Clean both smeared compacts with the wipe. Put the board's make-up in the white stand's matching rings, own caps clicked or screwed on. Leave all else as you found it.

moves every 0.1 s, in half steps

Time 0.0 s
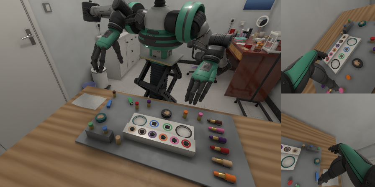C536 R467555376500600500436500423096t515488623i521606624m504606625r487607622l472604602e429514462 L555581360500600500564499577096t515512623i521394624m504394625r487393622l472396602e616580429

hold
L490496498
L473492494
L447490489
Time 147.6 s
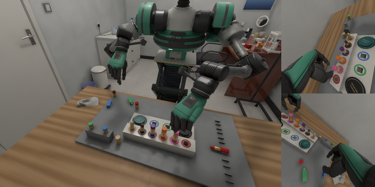C536 R474581389500600500469500405018t515524624i515570625m506543575r490540566l479539559e448572481 L534594327507600496582497558013t515473624i515432625m506456570r491460562l479461556e622561385

L541484501483474478500i500498500m500500502
L550500499481472476500m500500502r500500502
L555516496481472476500m500500502r500500502l500500502
L560524498481472476500m500500502r500500502
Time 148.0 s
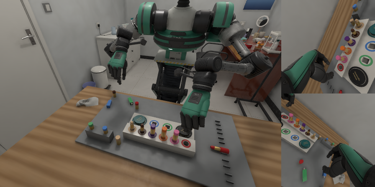C536 R474581389500600500469500405018t515524624i515570625m506543575r490540566l479539559e448572481 L544594326525596486568494573015t515475625i516432625m506456573r490460564l479461559e625560385

L562532498481472476500m500500502r500500502
L567536497483472475500
L568542495483472475500
L573546494483472475500
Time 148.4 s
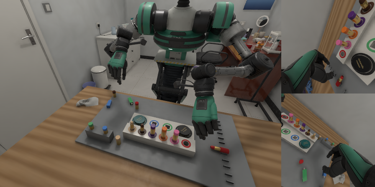C536 R474581389500600500469500405018t515524624i515570625m506543575r490540566l479539559e448572481 L558601325543588481551494586015t515475625i516432625m506456574r490460566l478461559e629562387

L570548494481472476500e514508509
L567548494483474478500
L560542495485478481500
L547534496489484485500
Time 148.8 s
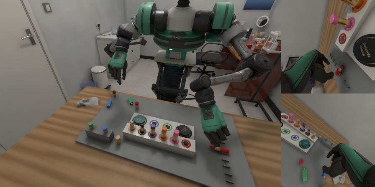C536 R474581389500600500469500405018t515524624i515570625m506543575r490540566l479539559e448572481 L572610324558579480535498594015t515475625i516432625m506456574r490460566l478461559e632564389

L530522497493490490500
L513510499496494496500
hold
hold
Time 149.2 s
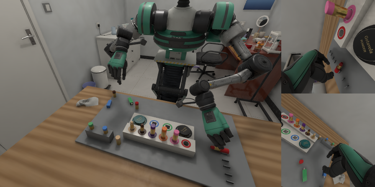C536 R474581389500600500469500405018t515524624i515570625m506543575r490540566l479539559e448572481 L575612324561577480532499595015t515475625i516432625m506456574r490460566l478461559e632565390

hold
hold
L499516501
L500532503
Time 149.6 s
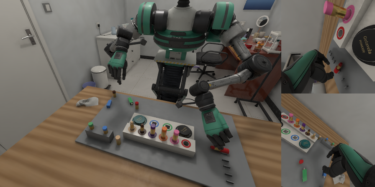C536 R474581389500600500469500405018t515524624i515570625m506543575r490540566l479539559e448572481 L574614324561577480532499595015t515475625i516432625m506456574r490460566l478461559e632565390

L500544503
L500542500t500496500i500502500
L500538500t500494500i500505500
L499530501t500494500
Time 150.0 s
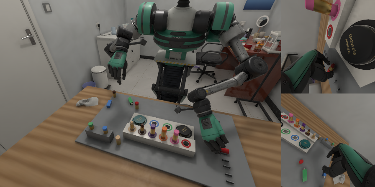C536 R474581389500600500469500405018t515524624i515570625m506543575r490540566l479539559e448572481 L574622324561577481532499595010t515471625i516434625m506456574r490460566l478461559e630568391

L501516501t500495500i500505500
L501506501t500495500i500505500
Lt500495500i500505500
Lt499495500i500505500
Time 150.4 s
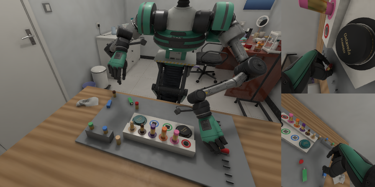C536 R474581389500600500469500405018t515524624i515570625m506543575r490540566l479539559e448572481 L574623324561577480532499595004t515466625i515439626m506456574r490460566l478461559e630569392

Lt500496499i500504499
Lt500492497i501508497m500500498r500500498l501500498
Lt501488495i502512495m500500497r500500497
Li502511496l501500497
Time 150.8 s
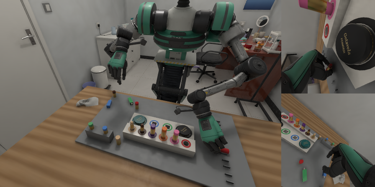C536 R474581389500600500469500405018t515524624i515570625m506543575r490540566l479539559e448572481 L574623324561577480532499595002t515465624i516440625m506456572r490460564l479461558e630569392

Lt502487496i502512496m500500497r500500497
Lm500500497r500500497l500500498
Lm500500497l500500498
L500490500m500500497r500500497l500500498
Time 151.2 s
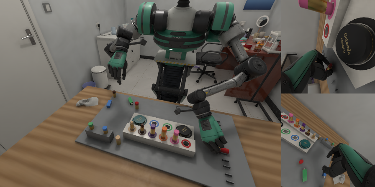C536 R474581389500600500469500405018t515524624i515570625m506543575r490540566l479539559e448572481 L574623324561577480532499595002t515465624i516440625m506456569r490460561l479460555e630569392

L499476499503502503500
L494466500506502513500t501488496m500500497r500499497l500499498
L489464499511502525500e524482497
L483466499514502533500m500500497l500499498e526482499
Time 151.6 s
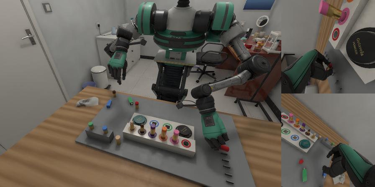C536 R474581389500600500469500405018t515524624i515570625m506543575r490540566l479539559e448572481 L573617324552584484533498594002t515465624i516440625m507456566r490459558l479459553e633567392

L479466497514502536500m500500497r499499498l500499498
L476470497515504535500
L475472499516504536500
L475472499516504536500m500499499r500498499
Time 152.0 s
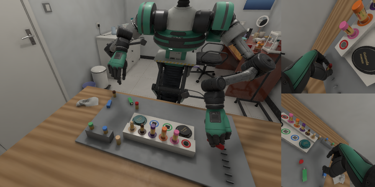C536 R474581389500600500469500405018t515524624i515570625m506543575r490540566l479539559e448572481 L567612324529595493536496593002t515465624i516440625m507456563r490458556l478459551e637565392

L475472499515502538500
L473472497514502536500
L473474497514504536500
L473476497515504535500
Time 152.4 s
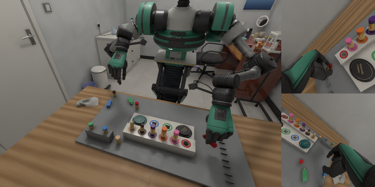C536 R474581389500600500469500405018t515524624i515570625m506543575r490540566l479539559e448572481 L561607324505600502540496592002t515465624i516440625m507455563r490457556l478459551e639564393

L473476497516504536500
L473476497516502536500
L473478497515502538500
L473480497514502536500
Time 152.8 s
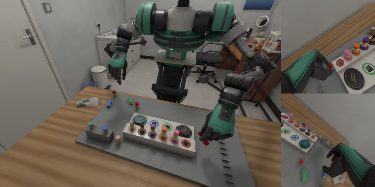C536 R474581389500600500469500405018t515524624i515570625m506543575r490540566l479539559e448572481 L554602324480597514542496591002t515465624i516440625m507455563r490457556l478459551e640565393

L476484497514504536500
L476486497515504535500e500506503
L477488499516504536500
L479492497515502538500
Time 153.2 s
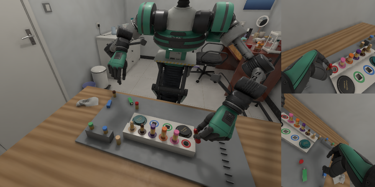C536 R474581389500600500469500405018t515524624i515570625m506543575r490540566l479539559e448572481 L549600324461589523545496589002t515465624i516440625m507455563r490457556l478459551e639566394

L482496498514502536500
L482502498515504535500
L485508498515504535500
L490516498512502532500
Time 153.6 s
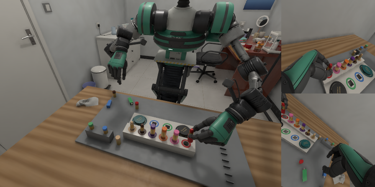C536 R474581389500600500469500405018t515524624i515570625m506543575r490540566l479539559e448572481 L544600324439572534548499588002t515465624i516440625m507455563r490457556l478459551e636571396

L496522498509500525500
L500518500506500516500
L500512500
hold
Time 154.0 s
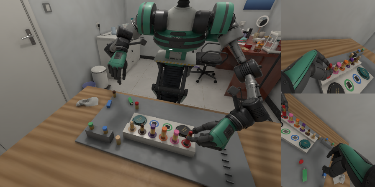C536 R474581389500600500469500405018t515524624i515570625m506543575r490540566l479539559e448572481 L544603324433564537548500588002t515465624i516440625m507455563r490457556l478459551e634574398

hold
hold
hold
L498502504
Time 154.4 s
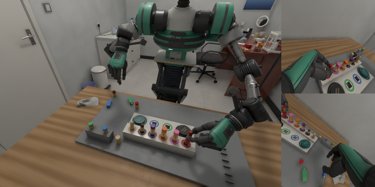C536 R474581389500600500469500405018t515524624i515570625m506543575r490540566l479539559e448572481 L544603324433564537548500588002t515465624i516440625m507455563r490457556l478459551e634574398

L497506505499500499500
L497510505
L499514501
L500520500
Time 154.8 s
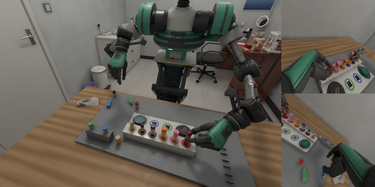C536 R474581389500600500469500405018t515524624i515570625m506543575r490540566l479539559e448572481 L543605324433565537548500588002t515465624i516440625m507455563r490457556l478459551e634575398

L500522500
L500522500
L500520500
hold
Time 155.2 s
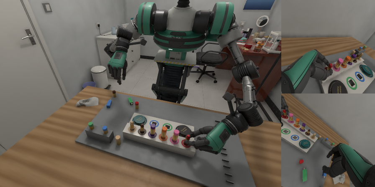C536 R474581389500600500469500405018t515524624i515570625m506543575r490540566l479539559e448572481 L543609324433565537548500587002t515465624i516440625m507455563r490457556l478459551e633576399

hold
hold
L500500500t501491498i501509498
L500502500t500497499i500503499
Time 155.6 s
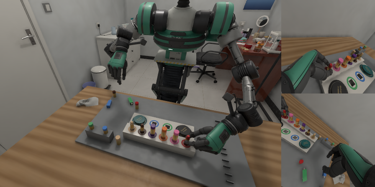C536 R474581389500600500469500405018t515524624i515570625m506543575r490540566l479539559e448572481 L543609324433565537548500588003t515465624i515440626m507455563r490457556l478459551e632576399

Lt500501500i500499500
Lt500501500
Lt500502500i500498500
Lt500502500i500498500
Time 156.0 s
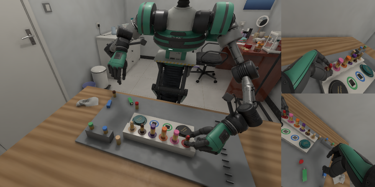C536 R474581389500600500469500405018t515524624i515570625m506543575r490540566l479539559e448572481 L543610324433565537548500588006t515467625i516438625m507455563r490457556l478459551e632576399

Lt500507500i500494500m500500502r500501501l500501501
Lr500501502l501502503
Lm500501507r500502506l501502505
Lm500500506r500501504
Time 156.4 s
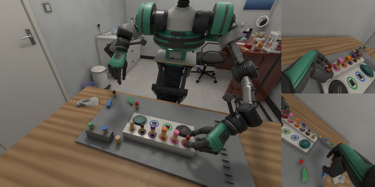C536 R474581389500600500469500405018t515524624i515570625m506543575r490540566l479539559e448572481 L543610324433565537548500588015t515474625i516432626m507456567r490459560l479461555e632576399

R499492501 L501490501499500499500m500500506r500503504
R495482507500496500500 L501472501499500496500m500500502r500501505l500500502
R485488519500488500500 L501450501496500490500m499500502
R469514541501476499500 L503430503492498483500m499500502l500500502
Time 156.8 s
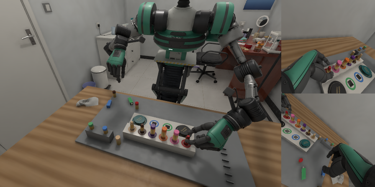C536 R472579392500600500474500403018t515524624i515570625m506543575r490540566l479539559e447571482 L544603324436568535548500588015t515474625i516432626m506456571r490460565l478461557e634574398

R458542559501470499500 L507416510490494477500l500500502
R451556568500466500500e520488630 L515406519487494471500m500500502r500500501
R449566569500466500500e541504621 L525410526486494469500
R449572569500466500500 L535420530486494467500l501500501
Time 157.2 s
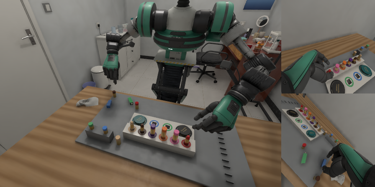C536 R463591405501600500497500400018t515524624i515570625m506543575r490540566l479539559e450569506 L548586328450583525544499590015t515474625i516432626m506456573r490460566l478461559e642566395

R455578561500468500500 L546438539488494465500m500501501
R463576549500470500500 L555448547486494467500e551452506
R474568534501474501500 L566466556488494468500e563452519
R485552519501480501500 L574480562488494468500
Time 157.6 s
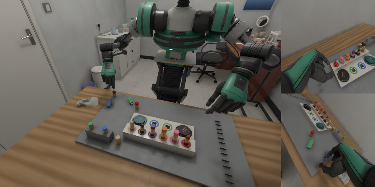C536 R456605414500600500517500401018t515524624i515570625m506543575r490540566l479539559e459570519 L561578337469594514539499592015t515474625i516432626m506457574r490460566l479461559e653557397

R494534508501488501500 L578494567490494468500
L580500565489494470500
L576506564489496470500
L569512559490496471500
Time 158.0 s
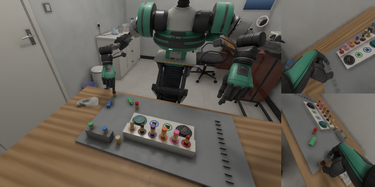C536 R456608414500600500520500402018t515524624i515570625m506543575r490540566l479539559e459570520 L577578349489599505534500594015t515474625i516432626m506457574r490460566l479461560e666547405

L553518547493496474500
L534522529495498480500
L518518514498498489500
hold
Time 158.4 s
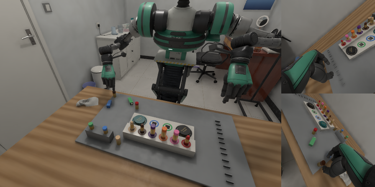C536 R456608414500600500520500402018t515524624i515570625m506543575r490540566l479539559e459570520 L584582354500600501532499595015t515474625i516432626m506457574r490460566l479461560e671541410

hold
hold
R501516501
R501532501t500502500i500498500
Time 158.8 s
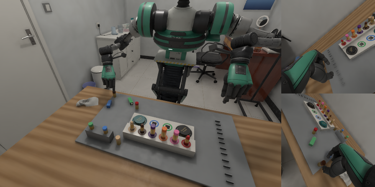C536 R456610414500600500520500402018t515524624i515570625m506543575r490540566l479539559e459570520 L584582354500600501532499595015t515474625i516432626m506457574r490460566l479461560e671541410

R501538501t500507500i500493500
R499532501t500511500i500489500
R500518500t500510500i500490500
R500508500t500502499i500497499m500500499r500500499
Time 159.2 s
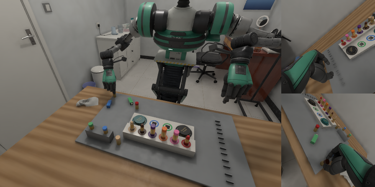C536 R456615414500600500520500402007t515531625i515562626m506543575r490540566l479539559e461571520 L584581354500600501532499595015t515474625i516432626m506457574r490460566l479461560e671541410

Rt501505498i501494497m500500497r500500497l500501498
Rt501509497i502491496l501500497
Rm500500497r500500497l501501497
Rt501510498m500500497r500500497l501501497
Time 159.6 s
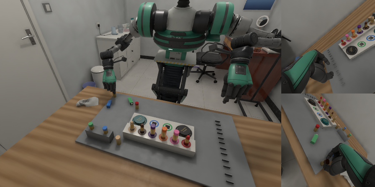C536 R456615414500600500520500402006t515531624i516561624m506544571r490540563l479539556e461571520 L584582354500600501532499595015t515474625i516432626m506457574r490460566l479461560e671541410

Ri501492498m500500497r500500497
Rm500500497r500500497l500500498
Rt501509497m500500497r500500497l500500498
hold
